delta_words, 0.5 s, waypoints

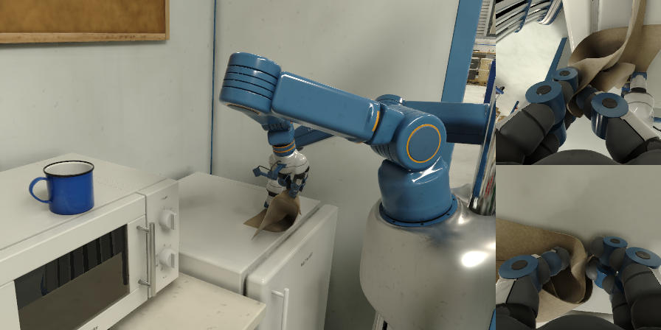R 107 553 1309, -16 98 7, 40 0 92, 18, tips 0 -20 114, 15 21 116, -15 19 115. L 144 423 1133, 29 93 23, -84 13 53, 0, tips 0 4 116, 19 -5 118, -17 -9 120. Camera 1426, 1 31 95, 100 -5 0

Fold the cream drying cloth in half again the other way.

R down 2 tipaway 3 cw 1 tipright 1 close 18t500511494i500488495m500491496 L right 0t500484488i496512493m502515491
